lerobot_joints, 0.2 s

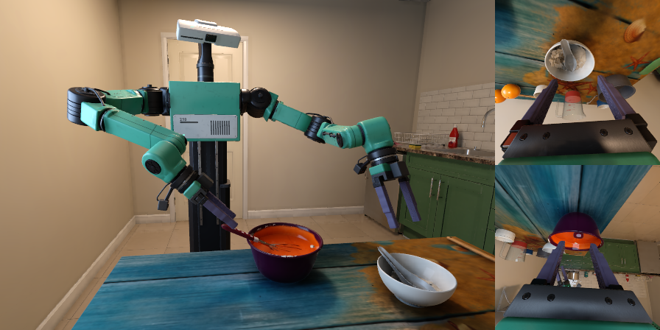R joints 84 34 -109 104 107 -28 -37, 445 71 152, 0 73 -69, -100 0 0, 50. L joints 25 64 -27 90 52 -68 35, 537 479 168, 42 16 -89, -36 93 0, 80. Torso joints 806. Camera 1053 35 398, -98 12 -17, 13 99 0
{"right_j1.pos": 84.1, "right_j2.pos": 34.4, "right_j3.pos": -108.6, "right_j4.pos": 104.2, "right_j5.pos": 106.9, "right_j6.pos": -27.6, "right_j7.pos": -37.2, "right_grip.pos": 62, "left_j1.pos": 24.9, "left_j2.pos": 64.2, "left_j3.pos": -27.0, "left_j4.pos": 90.0, "left_j5.pos": 51.7, "left_j6.pos": -67.7, "left_j7.pos": 35.3, "left_grip.pos": 100, "t1.pos": 806.4}

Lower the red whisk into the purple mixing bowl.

{"right_j1.pos": 88.9, "right_j2.pos": 39.0, "right_j3.pos": -107.7, "right_j4.pos": 108.7, "right_j5.pos": 110.2, "right_j6.pos": -30.8, "right_j7.pos": -37.3, "right_grip.pos": 78, "left_j1.pos": 24.9, "left_j2.pos": 64.4, "left_j3.pos": -27.0, "left_j4.pos": 90.1, "left_j5.pos": 51.8, "left_j6.pos": -67.9, "left_j7.pos": 35.3, "left_grip.pos": 100, "t1.pos": 805.1}
